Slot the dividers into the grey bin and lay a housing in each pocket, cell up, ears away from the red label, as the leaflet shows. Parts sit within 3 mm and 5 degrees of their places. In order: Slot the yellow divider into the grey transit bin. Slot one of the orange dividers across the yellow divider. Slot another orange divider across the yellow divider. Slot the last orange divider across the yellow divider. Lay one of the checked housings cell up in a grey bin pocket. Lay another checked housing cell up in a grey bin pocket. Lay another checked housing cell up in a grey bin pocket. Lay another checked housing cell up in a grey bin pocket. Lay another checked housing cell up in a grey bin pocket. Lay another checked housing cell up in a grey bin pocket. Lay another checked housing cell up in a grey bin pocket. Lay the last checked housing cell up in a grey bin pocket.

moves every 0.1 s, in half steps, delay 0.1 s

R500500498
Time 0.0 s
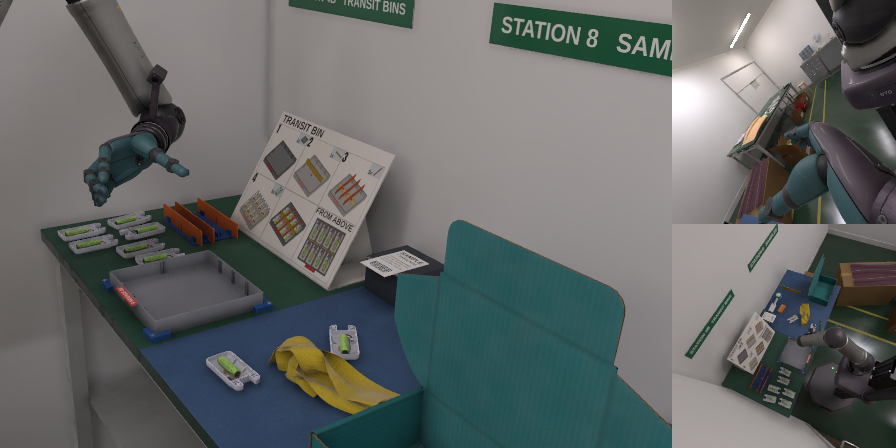C522 R435582491556517419418499443096t515488623i521606624m504606625r487607622l472604602e391499535

Rm500498500
Ri498500500m500481499r500489501l500498501
Ri496500500m500456485r500458494l502476507
R498498496i495500500m502444462r502436467l506446496
Rm502458456r503448447l507438468
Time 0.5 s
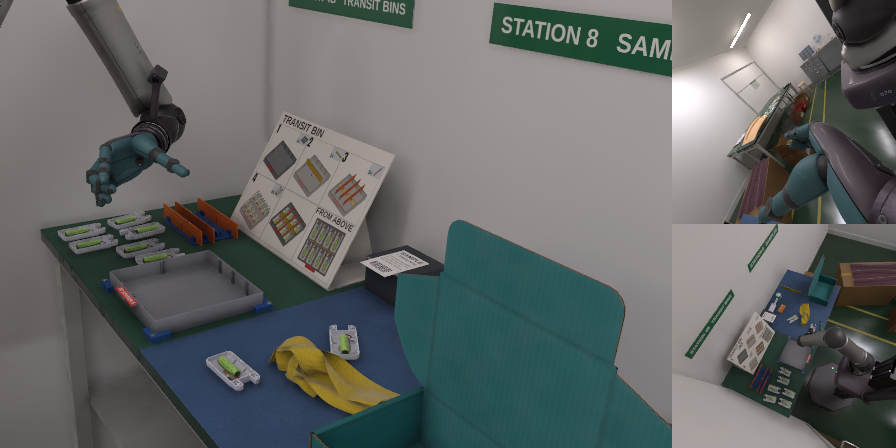C522 R435582491556517419418499443092t515488623i519606624m504585623r487591622l472598605e391499535

Ri498500500m502481468r502475456l504461454
Rl502488462
Rm500499494l500500484
Rm500500495r500501495l501500495
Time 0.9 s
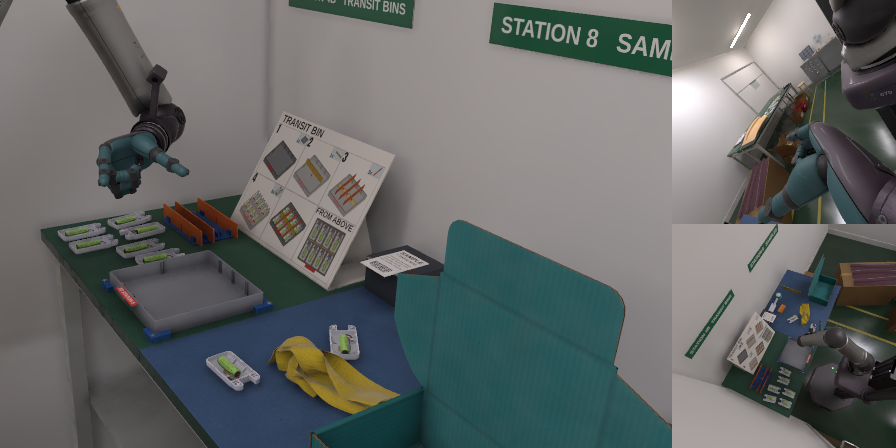C522 R435581491556517419418499443071t515488623i516605624m506543579r490539571l478538565e391499535

B503496501
B511488505
Rl500501499 B521476510
B531465515
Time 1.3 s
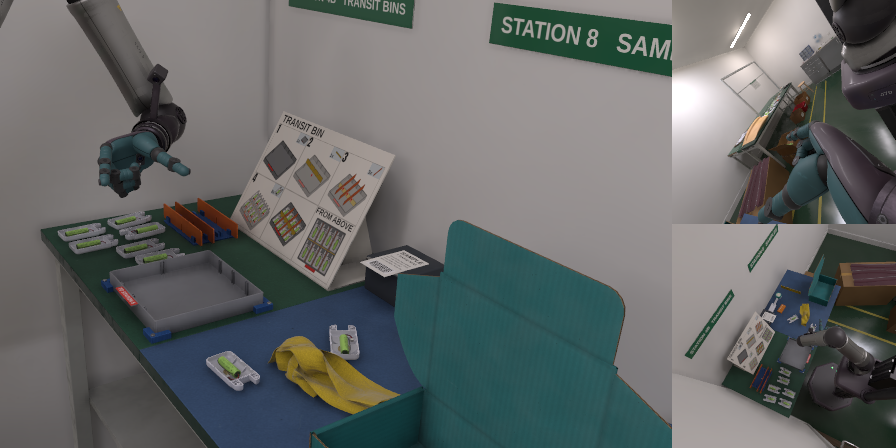C522 R437581491557517419418499442072t515488623i516605624m506543574r490540567l479538560e393499535

B537458517
B539456517
B536460516
B529467514
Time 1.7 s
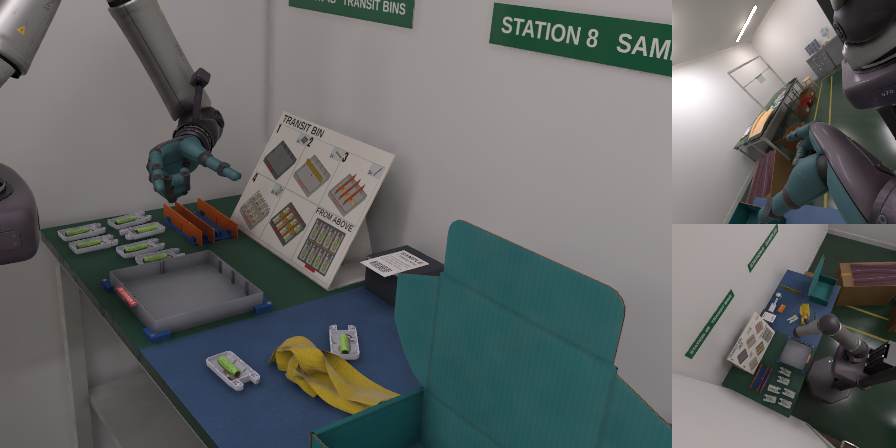C522 R461582488560517422421499439072t515488623i516605624m506543574r490540566l479539560e416499530

B520478510
B509489505
hold
hold
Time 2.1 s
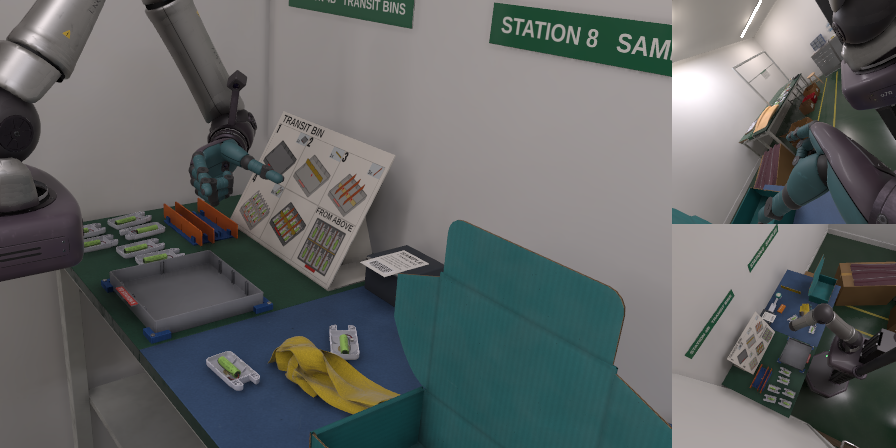C522 R471582488562517424423499437072t515488623i516605624m506543574r490540566l479539560e423499529

hold
hold
hold
hold
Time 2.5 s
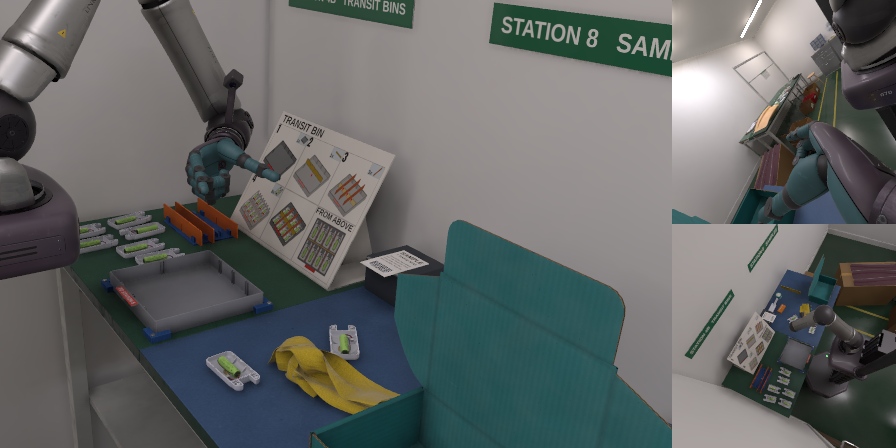C522 R470581489562517424423499437072t515488623i516605624m506543574r490540566l479539560e423499529

hold
hold
R508496498505502486500t500510501i499490501
R518494497510504471500t500512501i499489501
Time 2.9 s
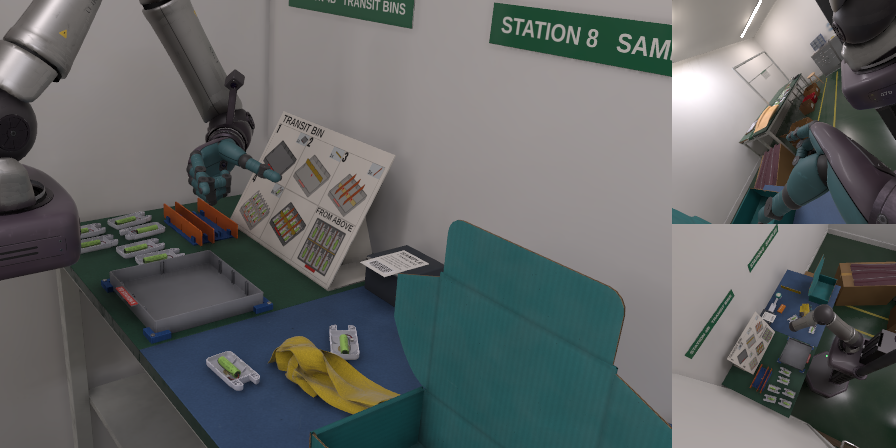C522 R470581488562517424423499437071t515488623i516605624m506543574r490540566l479539560e423499529

R530494496517508451500t500513501i500487501
R538498494520510437500t500512500i500487500
R544502493524514427500t500513500i500487500
R546506493525516420500t500513500i500488500
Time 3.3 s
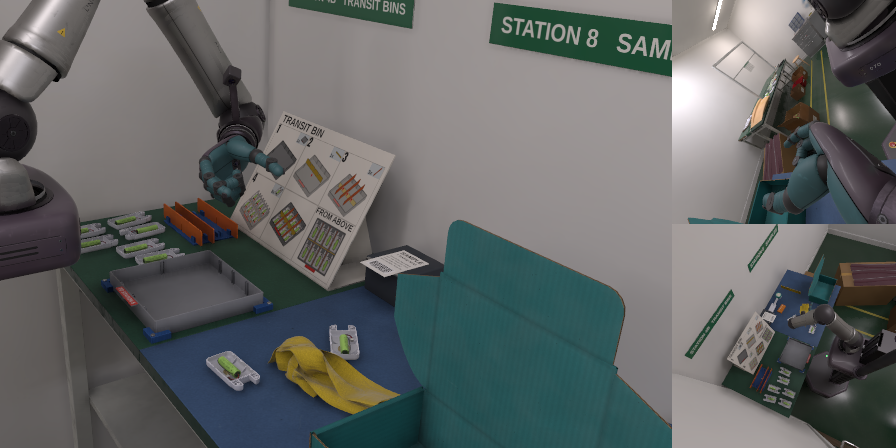C522 R475580488562507422423525441046t515504624i515587625m506543574r490540566l479539560e423498529

R546508493527518418500t500512500i500488500
R546512491527520420500t500511500i500488500
R546516491527522420500t500509500i500488500
R546518491528524422500t500509500i500488500
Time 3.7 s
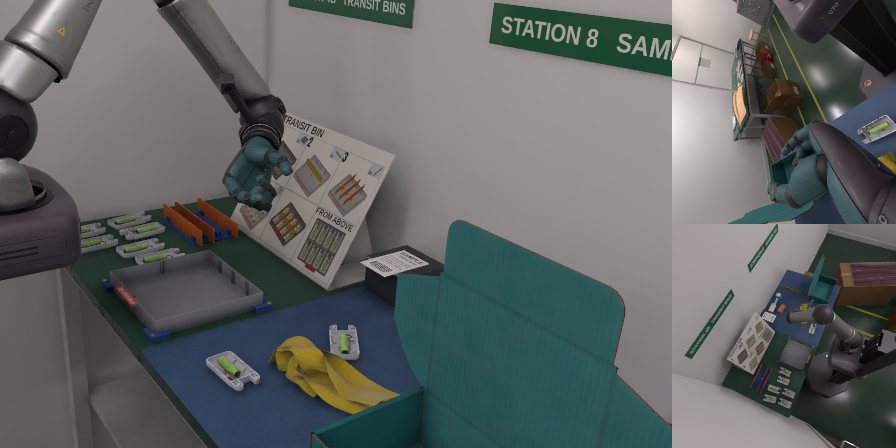C522 R482581487554493416438564455024t515519624i515573625m506543574r490540566l479539560e424499529

R546522491528526422500t500509500i500489500
R544524491530528424500t500510500i500495500
R546528491530530424500t500503499i501495499
R546530491530532424500t501516495i503482494m500500498r500500498l500500498
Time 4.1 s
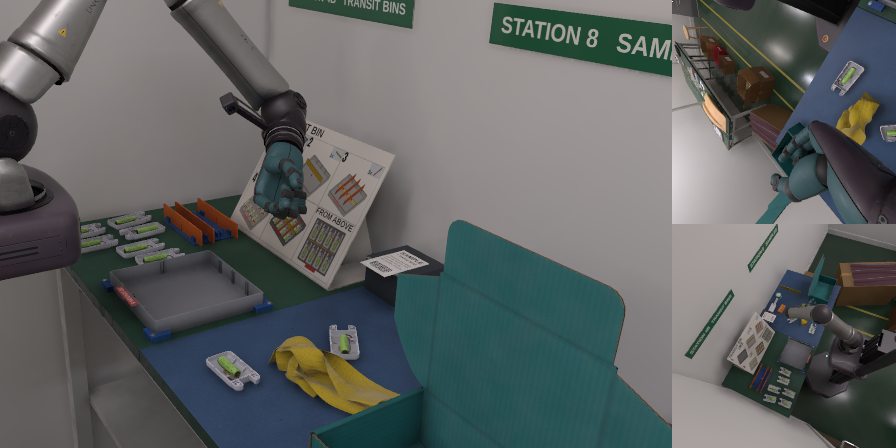C522 R489585486536487408467591474008t515530625i515562626m506543574r490540566l479539560e426501530

R548532491530534426500t500503499i500496499m500501500r500500499l501500500
R548534493530536426500t501515495i502487495m500500498r500500498l500500499
R550536493530538428500t499496502i498510503m500500501r500500501l500500501
R550538493532540428500t500503499i500497499m500499500r500501500l500500499
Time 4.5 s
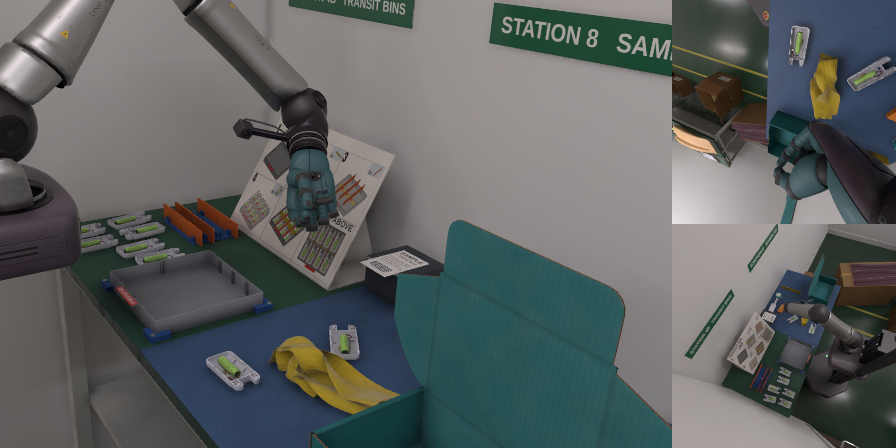C522 R496590485513493401504600493000t516539622i517551622m506544573r490540565l479539559e429504531

R552540493532540430500t500494503i499509503m500500502r500500501l500500501
R554542495532542432500t500496502m500500501
R558542495532544432500i499507502
R560544497534544432500
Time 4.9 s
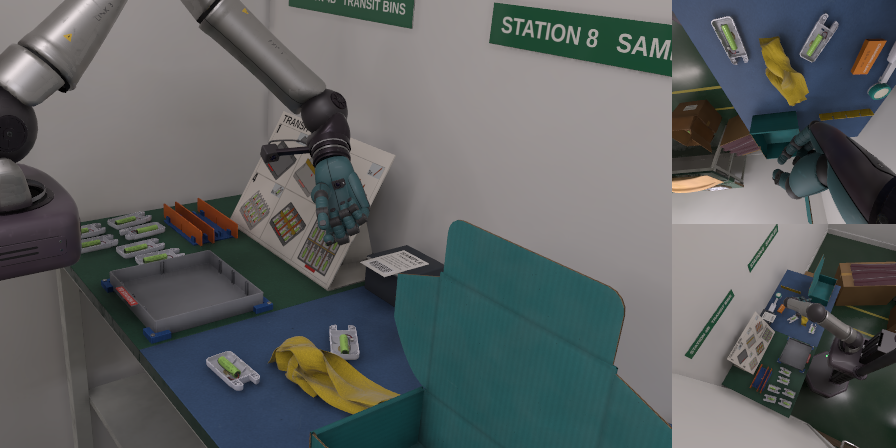C522 R503598484490510401541591505002t515534624i516559625m506544574r490540566l478539559e433507531

R562544496534546434500
R562544496534546436500
R564542496536548436500
R566542496537548438500
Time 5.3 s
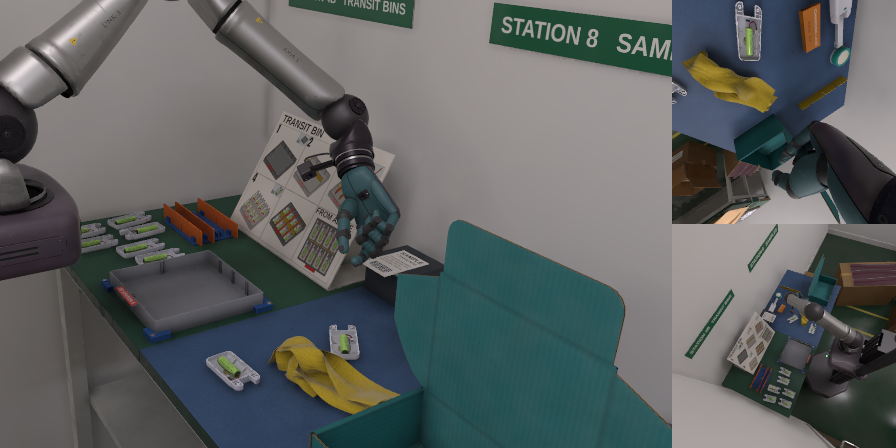C522 R512606485473535410572569505003t515533625i516560625m506544574r490540566l478539559e438512531

R568540494537550438500
R572540494537550440500
R574538492539550440500
R574536492541552442500
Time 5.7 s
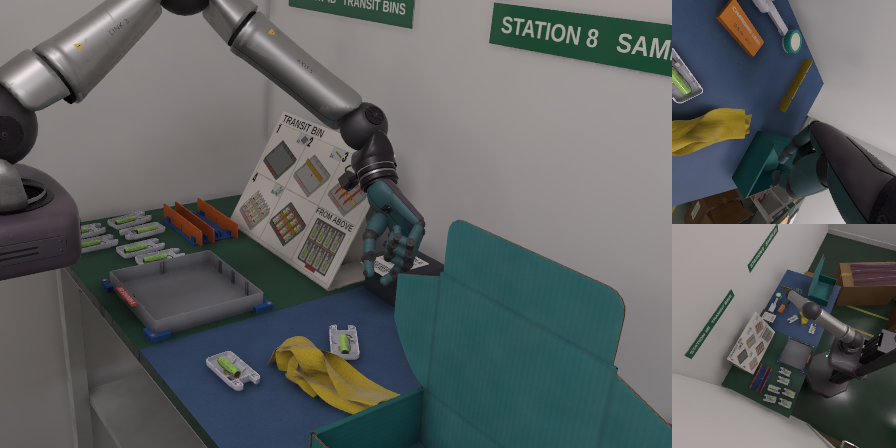C522 R523614485467562429591541493003t515533625i516560625m506544574r490540566l478539559e443517531

R576532490541552442500
R576530490541552444500
R577530486543554445500
R577526484543554445500
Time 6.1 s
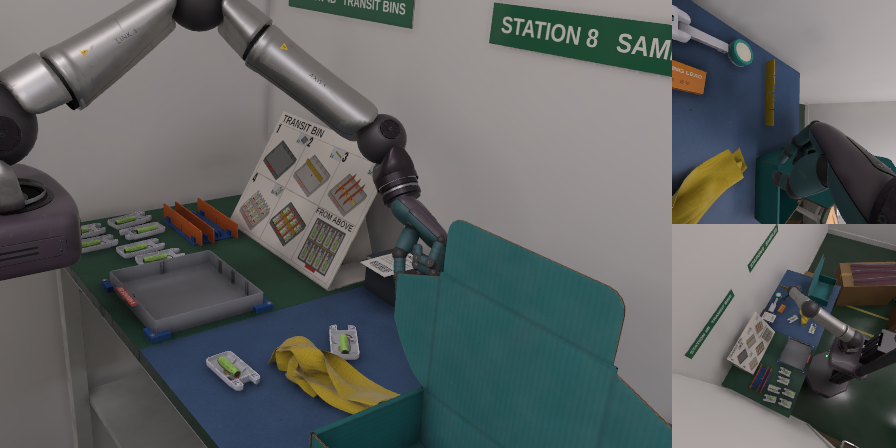C522 R536620485473585455595515472003t515533625i516560625m506544574r490540566l478539559e449522528

R579524479545554447500
R577522478545554447500
R579520473545554449500
R576518472547554449500
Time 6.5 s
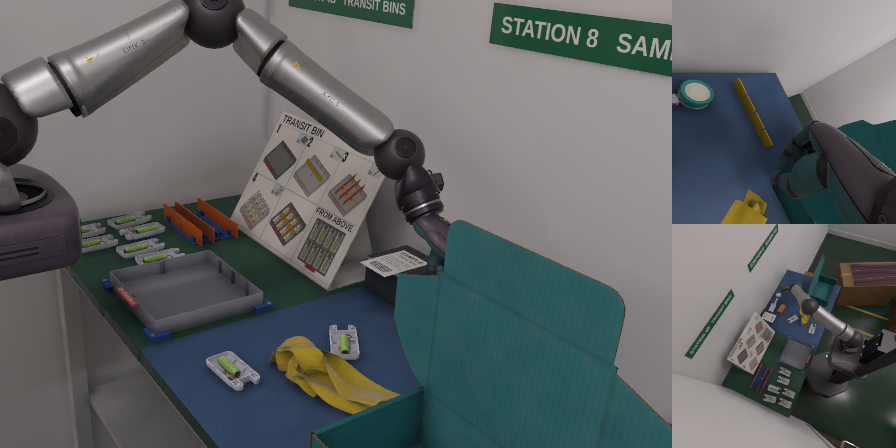C522 R549625483490598483584499446003t515533625i516560625m506544574r490540566l478539559e455528524

R574516468547552451500
R570514466547550453500
R560512467542544460500
R548512471534538466500
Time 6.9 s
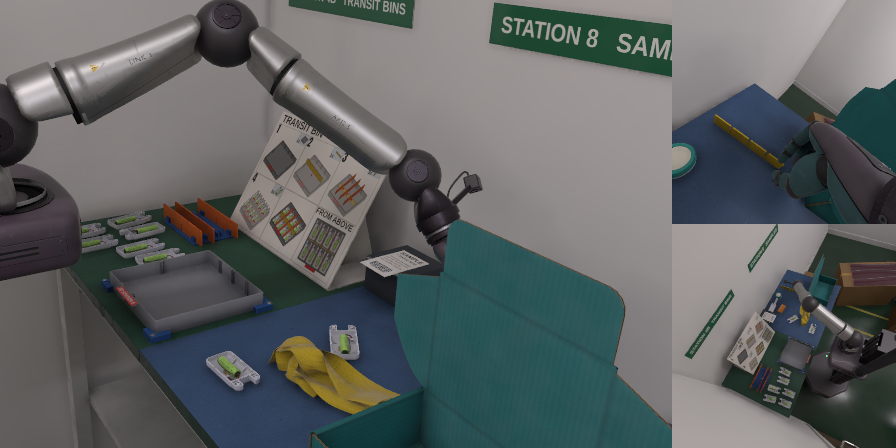C522 R563628479515598509564497424003t515533625i516560625m506544574r490540566l478539559e461534519

R531508480523524479500
hold
R504498496
R498498498502502498500
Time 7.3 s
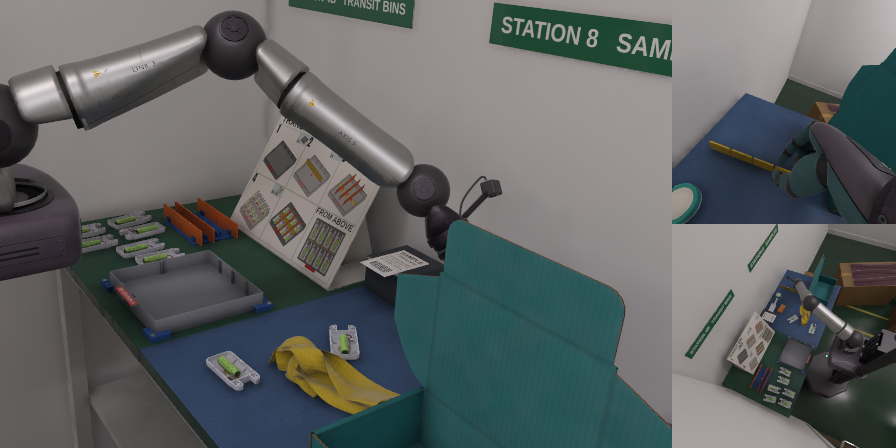C522 R569629477528594518553500415003t515533625i516560625m506544574r490540566l478539559e464537515

hold
hold
hold
R518498497
R540502494
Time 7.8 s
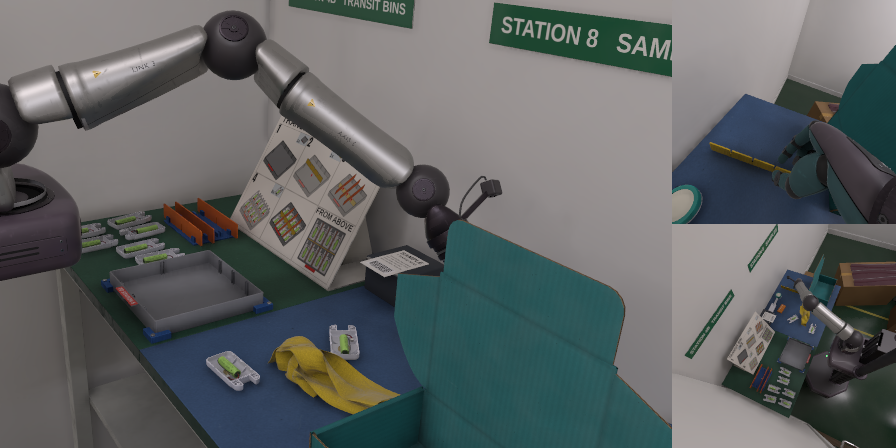C522 R569629477529594518553500415003t515533625i516560625m506544574r490540566l478539559e464537515

R565522488
R575548486
R561574488498500500500
R540588494
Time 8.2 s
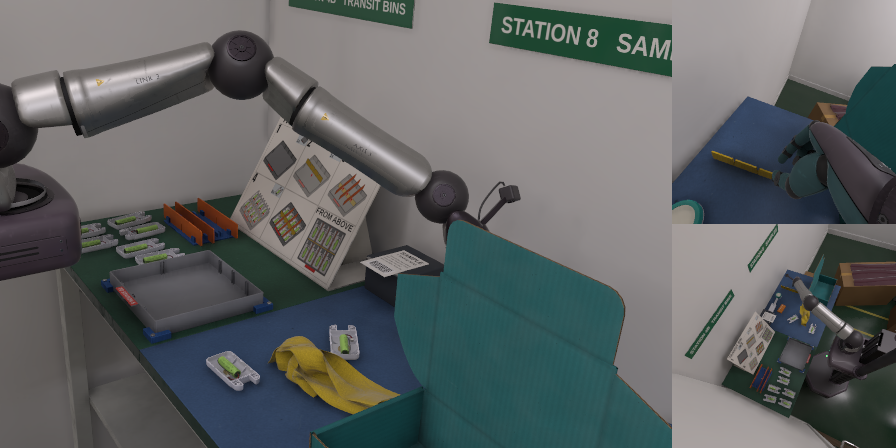C522 R577632475529594518553500415003t515533625i516560625m506544574r490540566l478539559e468546510

R518582499
R506566500
R500540500
hold
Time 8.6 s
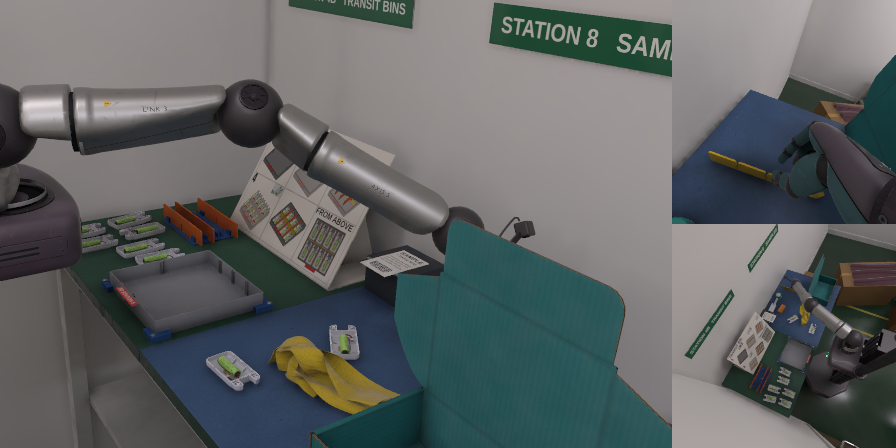C522 R583645475529594517553500415003t515533625i516560625m506544574r490540566l478539559e471561505

hold
R496500500
hold
hold
